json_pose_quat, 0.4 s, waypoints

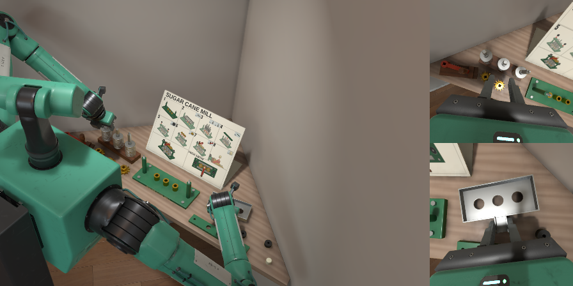R 550 -282 30, 41 9 -91, 22 -98 0, 27. L 542 286 185, 42 9 -90, 21 -98 0, 33. Base. Camera -395 -699 1443, 63 33 -71, 54 -84 8
{"right": {"position": [0.550, -0.282, 0.030], "rotation": [0.021, -0.971, -0.107, -0.212], "gripper": 0.027}, "left": {"position": [0.542, 0.286, 0.185], "rotation": [0.021, -0.970, -0.102, -0.218], "gripper": 0.033}, "base": [0.000, 0.000, 0.000]}

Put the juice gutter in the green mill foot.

{"right": {"position": [0.545, -0.261, 0.134], "rotation": [0.020, -0.972, -0.101, -0.211], "gripper": 0.000}, "base": [0.000, 0.000, 0.001]}
